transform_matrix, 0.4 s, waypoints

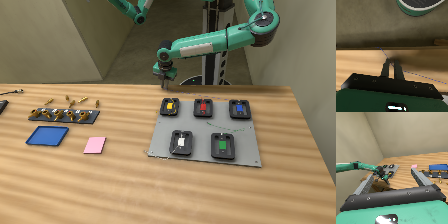R 575 -233 404, 40 90 -15, 90 -42 -15, 110. L 578 156 19, 7 -18 -98, -36 91 -20, 13. Camera 1005 723 586, -40 -55 -74, -71 70 -13
right matrix: 0.199 0.896 0.397 0.575 0.080 -0.419 0.905 -0.233 0.977 -0.148 -0.155 0.404; gripper: 0.110
left matrix: -0.930 -0.361 0.073 0.578 -0.368 0.912 -0.181 0.156 -0.001 -0.195 -0.981 0.019; gripper: 0.013

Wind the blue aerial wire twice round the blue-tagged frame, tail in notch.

right matrix: 0.198 0.897 0.396 0.575 0.080 -0.418 0.905 -0.233 0.977 -0.148 -0.155 0.405
left matrix: -0.924 -0.374 0.079 0.593 -0.382 0.907 -0.177 0.133 -0.005 -0.194 -0.981 0.019
